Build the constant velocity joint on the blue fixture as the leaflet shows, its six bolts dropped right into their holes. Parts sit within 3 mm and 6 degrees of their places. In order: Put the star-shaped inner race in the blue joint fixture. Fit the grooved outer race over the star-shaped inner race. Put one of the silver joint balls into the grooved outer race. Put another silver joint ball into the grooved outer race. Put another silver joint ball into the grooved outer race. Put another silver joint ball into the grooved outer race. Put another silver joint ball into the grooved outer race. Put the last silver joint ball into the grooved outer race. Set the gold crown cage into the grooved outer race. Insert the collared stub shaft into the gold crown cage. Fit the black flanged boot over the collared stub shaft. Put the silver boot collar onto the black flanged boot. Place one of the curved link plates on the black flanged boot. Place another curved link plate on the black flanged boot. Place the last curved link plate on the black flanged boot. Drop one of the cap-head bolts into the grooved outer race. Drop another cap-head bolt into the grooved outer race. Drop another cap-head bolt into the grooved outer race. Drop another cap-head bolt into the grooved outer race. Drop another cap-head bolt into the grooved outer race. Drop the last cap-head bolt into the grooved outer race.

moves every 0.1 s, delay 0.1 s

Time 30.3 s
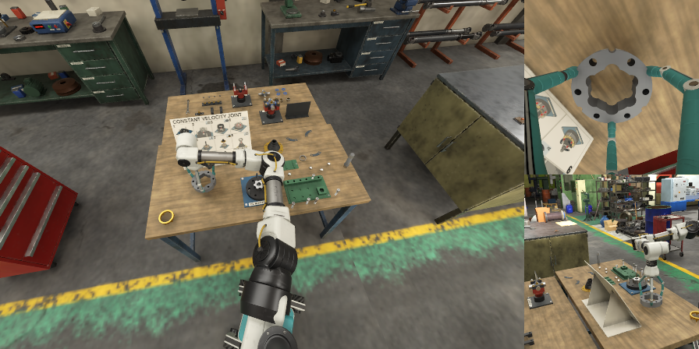C557 R427728392500600500421500438112t500438699i554532700m446532700e520663373 E424556

R566477494500499500500t500526499i466478496m534478496e561430487
R566477494t500525499i466480496m534480496
R566477494m533480496
R568477494499500500500m534480496
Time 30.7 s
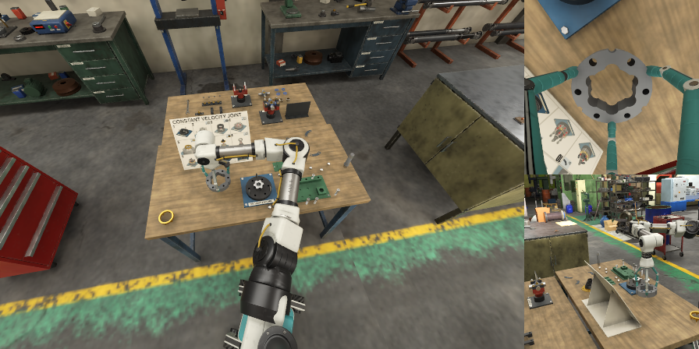C557 R447723390500600500422500437113t500438699i554532700m446532700e540640367 E424556

R568477494
R567477494
R567478494
R567478494
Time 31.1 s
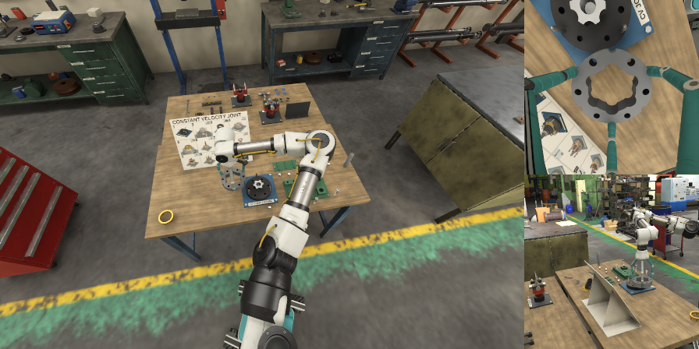C557 R468718389499600500422499437113t500438699i554532700m446532700e556624355 E424556

R565481494
R563487494500499500500
R552498495
R537509496
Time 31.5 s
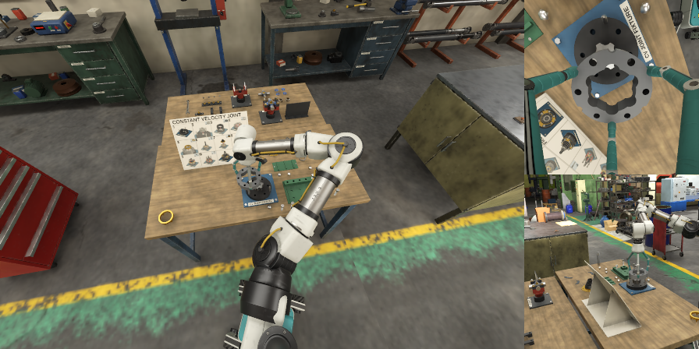C557 R488714388499600500422499437113t500438699i554532700m446532700e568616342 E424556

R521512497
R509508498
hold
hold
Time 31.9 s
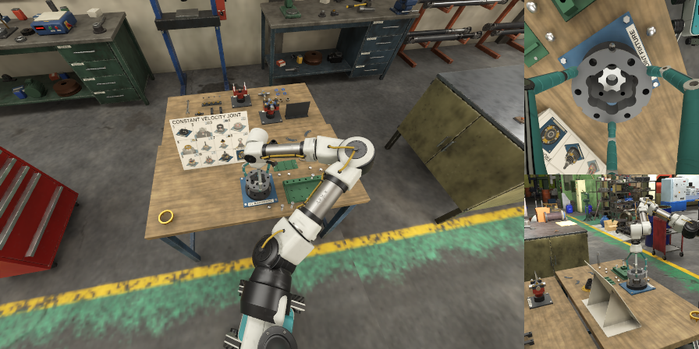C557 R495719388499600499423499436113t500438699i554532700m446532700e570616340 E424556

hold
hold
R501494497
R501496496
R501498496500500501500
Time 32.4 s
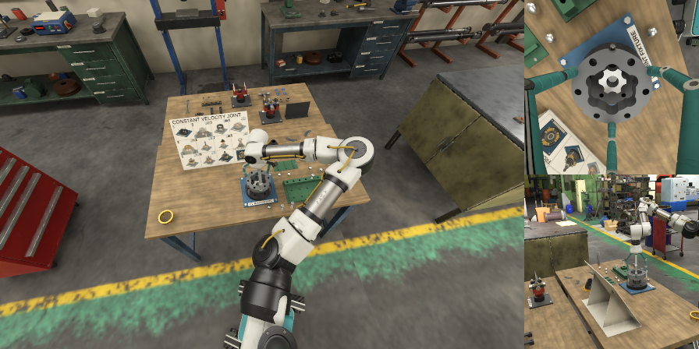C557 R496720387499600499423499436113t500438699i554532700m446532700e570616340 E424556

R501499497
R501500498
R501500498
R500501498
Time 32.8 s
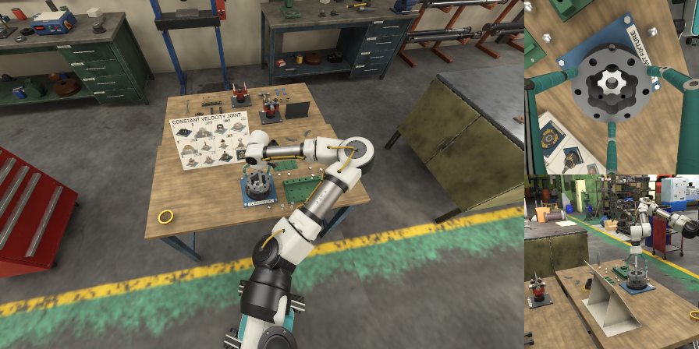C557 R496722387499600499423498436113t500438699i554532700m446532700e570616340 E424556

R500501498
R501500498
R501500498
R501500498
